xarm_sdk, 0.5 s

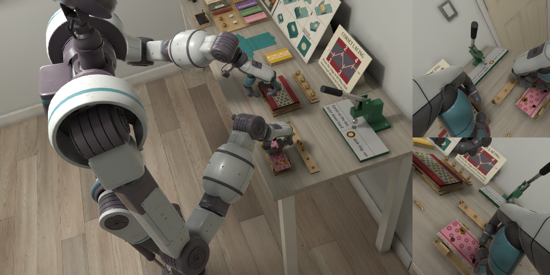R 530 3 28, 3 0 -100, 97 25 3, 1, tips 24 40 133, 27 68 136, 9 54 85. L 539 172 149, 0 0 -100, -94 34 0, 10, tips 24 -36 134, 26 -80 135, 9 -54 93. Base. Camera 189 -1028 1293, 6 69 -72, 95 -26 -17
right.set_servo_cartesian([529.9, 2.5, 28.2, 178.5, 0.6, 104.4])
right.set_gripper_position(7)
right.move_thumb(23.7, 39.6, 133.3)
right.move_index(27.4, 67.7, 135.7)
right.move_middle(9.0, 54.1, 84.8)
left.set_servo_cartesian([538.6, 171.5, 149.4, -179.9, -0.2, -109.8])
left.set_gripper_position(73)
left.move_thumb(24.4, -36.4, 133.5)
left.move_index(25.9, -80.0, 135.3)
left.move_middle(8.6, -54.2, 92.7)
base.move(0.0, 0.0, 0.0)

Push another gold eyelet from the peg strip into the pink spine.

right.set_servo_cartesian([529.9, 2.5, 28.1, 178.5, 0.6, 104.4])
right.set_gripper_position(17)
right.move_thumb(23.8, 38.6, 133.3)
right.move_index(27.5, 68.7, 135.8)
right.move_middle(9.0, 54.0, 84.9)
left.set_gripper_position(75)
left.move_thumb(24.5, -37.1, 132.7)
left.move_index(25.8, -79.7, 135.2)
left.move_middle(8.6, -54.3, 92.4)
base.move(-0.1, 0.0, 0.0)
